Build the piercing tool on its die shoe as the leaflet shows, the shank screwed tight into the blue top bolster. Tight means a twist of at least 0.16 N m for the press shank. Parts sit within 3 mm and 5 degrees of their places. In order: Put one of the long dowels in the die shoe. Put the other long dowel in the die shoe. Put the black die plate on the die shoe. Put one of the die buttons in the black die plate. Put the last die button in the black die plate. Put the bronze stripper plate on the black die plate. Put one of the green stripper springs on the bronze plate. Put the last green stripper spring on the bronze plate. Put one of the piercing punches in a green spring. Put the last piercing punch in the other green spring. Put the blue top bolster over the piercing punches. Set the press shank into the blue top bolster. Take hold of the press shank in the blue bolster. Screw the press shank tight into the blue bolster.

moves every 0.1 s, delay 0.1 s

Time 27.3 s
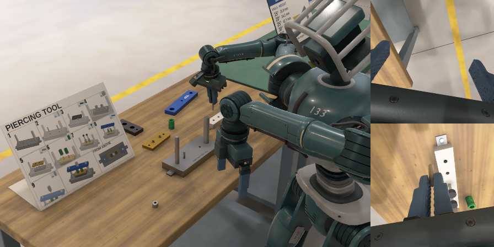C531 R530728678512598516422499562006e597674690 L532690502500600499536499407110e586633450

R484475454e465481503
R484475454499500500500e461488501
R484476454e455496498
R484481454
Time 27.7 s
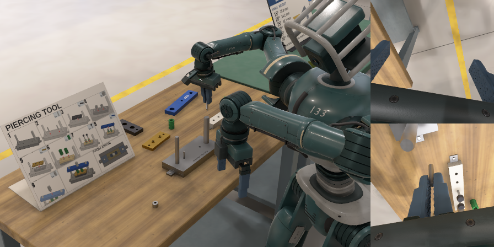C531 R524717659512598516422500562006e582666691 L532690502500600499536499407110e586633450

R485500458
R487521466
R493540480
R497550493
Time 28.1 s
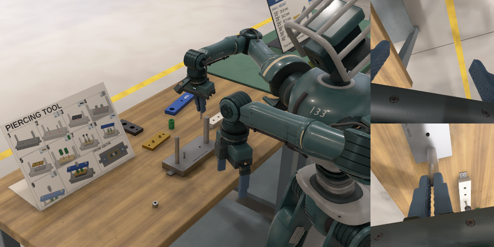C531 R518720643513598516422500562006e563668689 L532690502500600500536499407110e586634450

R499553500
R499549501
R500536500
R500522500
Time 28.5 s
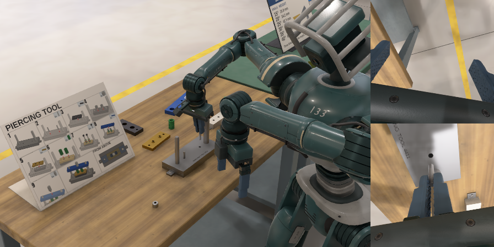C531 R517741642513598515422500562006e559669688 L532690502500600500536499407110e586634450

R500510501
hold
R500500500
hold
R500500500
R500503501
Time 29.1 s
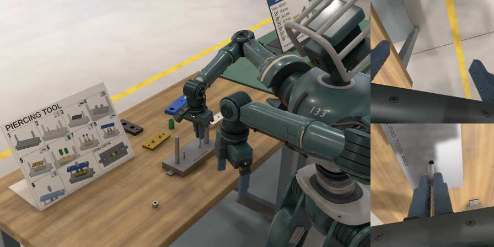C531 R518745642512598515422500562006e558670687 L532690502500600500536500407110e586634450

R500505501500500501500
R499506500
R500505500
R500505500
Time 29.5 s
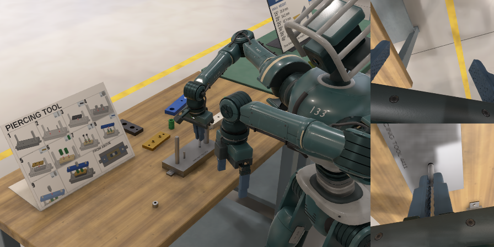C531 R517747642511598515422499562006e558670687 L532690502500600500536500407110e586634450

R500504500
hold
hold
hold
R500503500
